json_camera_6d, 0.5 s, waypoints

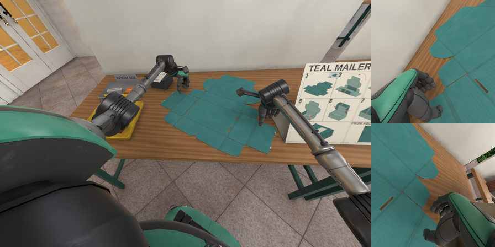R 351 -20 587, 17 75 64, 57 -61 55, 45, tips 15 17 124, 21 77 125, 4 77 126, -12 78 122, -27 80 109. L -14 -206 775, 3 69 72, -58 60 -55, 45, tips 15 -17 124, 21 -77 126, 4 -77 125, -12 -78 122, -28 -79 109. Base. Head 32 43. Camera 1275, -8 -65 -76
{"right": {"position": [0.351, -0.020, 0.587], "rotation": [-0.801, -0.274, 0.532, 0.573, -0.608, 0.550], "gripper": 0.045, "thumb": [0.015, 0.017, 0.124], "index": [0.021, 0.077, 0.125], "middle": [0.004, 0.077, 0.126], "ring": [-0.012, 0.078, 0.122], "little": [-0.027, 0.080, 0.109]}, "left": {"position": [-0.014, -0.206, 0.775], "rotation": [0.816, 0.399, -0.419, -0.578, 0.602, -0.551], "gripper": 0.045, "thumb": [0.015, -0.017, 0.124], "index": [0.021, -0.077, 0.126], "middle": [0.004, -0.077, 0.125], "ring": [-0.012, -0.078, 0.122], "little": [-0.028, -0.079, 0.109]}, "base": [0.000, 0.000, 0.000], "head": [0.555, 0.745]}

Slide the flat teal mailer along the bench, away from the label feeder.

{"right": {"position": [0.355, 0.001, 0.605], "rotation": [-0.801, -0.274, 0.532, 0.573, -0.608, 0.549], "gripper": 0.045, "thumb": [0.015, 0.017, 0.124], "index": [0.021, 0.076, 0.125], "middle": [0.004, 0.077, 0.125], "ring": [-0.012, 0.078, 0.122], "little": [-0.027, 0.080, 0.109]}, "left": {"position": [-0.018, -0.183, 0.797], "rotation": [0.816, 0.399, -0.419, -0.578, 0.602, -0.551], "gripper": 0.045, "thumb": [0.015, -0.017, 0.124], "index": [0.021, -0.077, 0.126], "middle": [0.004, -0.077, 0.125], "ring": [-0.012, -0.078, 0.122], "little": [-0.028, -0.080, 0.109]}, "base": [0.000, 0.000, 0.000], "head": [0.552, 0.744]}
